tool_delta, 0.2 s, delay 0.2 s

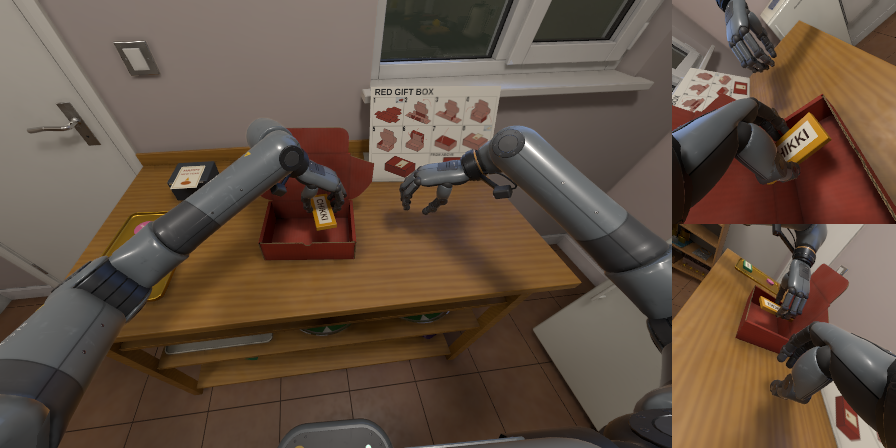R 199 419 449, -16 99 5, -93 -17 32, 30, tips 17 24 124, 26 70 125, 6 70 124, -15 71 121. L -34 438 467, -7 99 12, -98 -5 -22, 46, tips 16 -15 123, 26 -77 125, 6 -77 125, -15 -72 121. Base. Head -4 47. Camera 1404, 0 73 68, 100 0 0

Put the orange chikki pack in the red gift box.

R500500500t500500500i500500500m500500500r500500500 L505499540500500500485t501489498i499506499m500504499r500501500 B500500500
